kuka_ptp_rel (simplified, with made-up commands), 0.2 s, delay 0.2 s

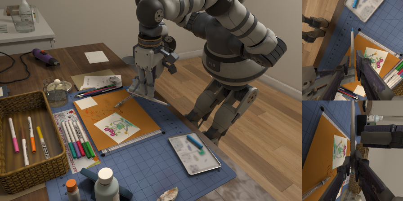R joints 141 8 64 106 30 51 16, 542 112 108, 78 46 -42, 37 20 91, 8. L joints 159 -19 -29 57 36 -88 -72, 529 167 141, -8 -4 -100, 86 50 -9, 16. Torso joints 339. Camera 844 672 497, -45 -70 -56, -86 51 6

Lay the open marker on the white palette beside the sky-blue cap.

R: PTP_REL {A1 0.10, A2 0.02, A3 0.03, A4 0.04, A5 0.06, A6 0.01, A7 -0.02}
R: GRIP(0.0)
L: PTP_REL {A1 0.40, A2 0.77, A3 2.08, A4 0.74, A5 -1.80, A6 1.22, A7 0.52}
L: GRIP(22.7)
